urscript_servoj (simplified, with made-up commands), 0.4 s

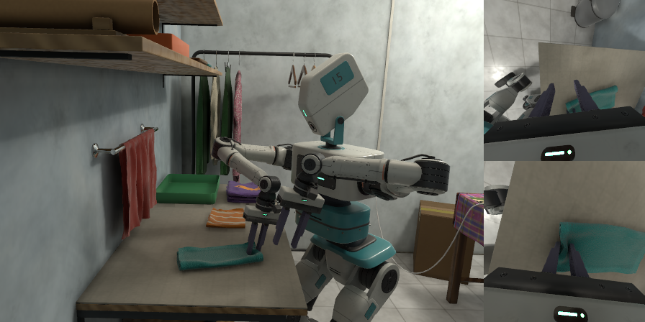R joints 101 21 -107 121 -99 79 29, 371 -64 739, 20 -6 -98, 93 -31 21, 22. L joints 121 53 -106 120 -75 74 132, 421 163 875, 18 -20 -96, 90 -37 25, 50. Torso joints 203. Base. Camera 1152 977 1349, -56 -81 -20, -83 56 3
right: servoj([1.7561, 0.3711, -1.8713, 2.1157, -1.7311, 1.3782, 0.5140])
right: rq_move(211)
left: servoj([2.1033, 0.9209, -1.8554, 2.0962, -1.3095, 1.2840, 2.3084])
left: rq_move(156)
set_torso([0.203])
set_base([0.000, 0.000, 0.0000])

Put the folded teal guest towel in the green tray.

right: servoj([1.7536, 0.3825, -1.8742, 2.0968, -1.7314, 1.3725, 0.4840])
right: rq_move(236)
left: servoj([2.1026, 0.9202, -1.8555, 2.0948, -1.3091, 1.2841, 2.3075])
set_base([0.000, 0.000, 0.0003])
